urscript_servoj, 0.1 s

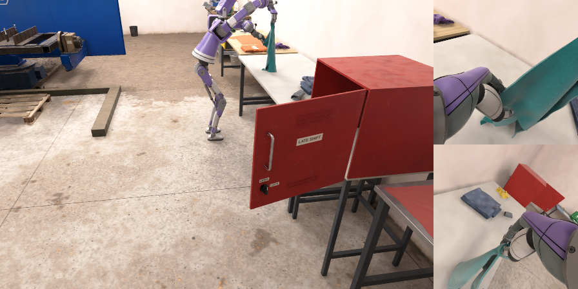R joints 155 17 -116 63 96 -116 110, 551 -192 1292, 0 0 -100, 16 -99 0, 0, tips 14 43 122, 21 56 125, 4 56 124, -12 52 122. L joints 109 12 -87 113 38 -91 160, 498 -130 1088, 36 -67 -64, -75 -62 22, 19, tips 15 -30 124, 21 -63 125, 4 -65 126, -13 -62 122. Torso joints 461. Base. Camera -460 -3234 1742, 13 86 -50, 99 -15 0
servoj([2.6993, 0.2900, -2.0233, 1.1059, 1.6691, -2.0159, 1.9262]) # right
rq_move(255) # right
set_thumb([0.014, 0.043, 0.122]) # right
set_index([0.021, 0.056, 0.125]) # right
set_middle([0.004, 0.056, 0.124]) # right
set_ring([-0.012, 0.052, 0.122]) # right
servoj([1.8979, 0.2154, -1.5178, 1.9762, 0.6624, -1.5864, 2.7974]) # left
rq_move(204) # left
set_thumb([0.015, -0.030, 0.124]) # left
set_index([0.021, -0.063, 0.125]) # left
set_middle([0.004, -0.065, 0.126]) # left
set_ring([-0.013, -0.062, 0.122]) # left
set_torso([0.461])
set_base([0.000, 0.000, 0.0000])

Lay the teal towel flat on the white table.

set_thumb([0.017, 0.057, 0.116]) # right
set_index([0.021, 0.044, 0.120]) # right
set_middle([0.004, 0.053, 0.123]) # right
servoj([1.8974, 0.2151, -1.5174, 1.9766, 0.6614, -1.5872, 2.7973]) # left
rq_move(223) # left
set_thumb([0.016, -0.036, 0.123]) # left
set_index([0.021, -0.060, 0.124]) # left
set_middle([0.004, -0.063, 0.125]) # left
set_ring([-0.013, -0.058, 0.122]) # left
